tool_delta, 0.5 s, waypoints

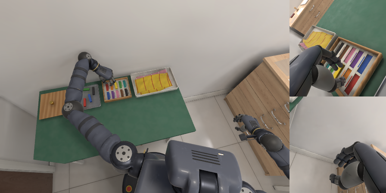R 553 813 267, 1 99 17, 5 -17 98, 25, tips 15 27 125, 21 67 125, 4 67 125, -12 67 121, -28 69 109. L -214 851 553, 1 100 0, -97 1 22, 22, tips 15 -29 125, 24 -65 125, 7 -65 125, -10 -40 66, -21 -39 59. Base. Camera 924, 3 88 47, 100 -3 0

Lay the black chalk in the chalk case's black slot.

R500501500500500500501t500499499i500500500m500500500r500500500l500500500 L541588515499501451499t500500499i500500500m500500500r500500500l500500500 B500500500
